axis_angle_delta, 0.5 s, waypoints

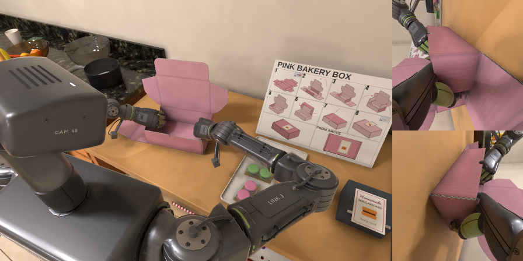R 553 -40 34, 71 4 -71, -6 100 -1, 5, tips 18 37 123, 21 56 124, 4 57 124, -13 58 121, -27 58 109. L 550 188 24, 72 -6 -70, 8 100 0, 0, tips 14 -42 122, 16 -55 125, 4 -53 124, -13 -50 121, -27 -52 109. Base. Camera -79 -309 714, 64 33 -69, 40 -92 -7

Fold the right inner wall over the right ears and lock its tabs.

right position: 0.0 0.1 -1.1; rotation: 0.22 -0.97 0.14 2.8; gripper: 0.0; thumb: -0.2 0.8 -0.3; index: 0.0 -0.2 -0.1; middle: 0.0 -0.1 0.0; ring: 0.0 -0.1 0.0; little: 0.1 -0.1 -0.1
left position: 0.0 0.1 -0.7; rotation: 0.46 -0.72 -0.52 0.6; thumb: -0.3 -1.6 -0.7; index: 0.3 1.8 -0.8; middle: 0.0 0.4 -0.2; ring: 0.1 0.2 0.0; little: 0.0 0.0 0.0
base: 0.0 0.0 0.0
